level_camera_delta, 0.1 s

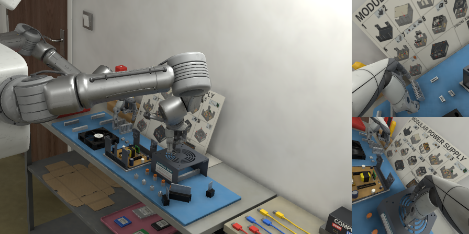R 60 812 1538, 0 100 0, 32 0 95, 9, tips 17 33 123, 18 69 123, 7 47 80, -11 43 71. L -139 848 1841, 0 100 0, -75 0 -66, 46, tips 12 -8 133, 16 -93 136, 7 -47 80, -11 -43 71. Base. Camera 922, 4 41 91, 100 -9 0

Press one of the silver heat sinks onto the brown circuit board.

R500500500500500500499t500500500i500499501m500500500r500500500 L501500499500500500501t500500500i500500500m500500500r500501500
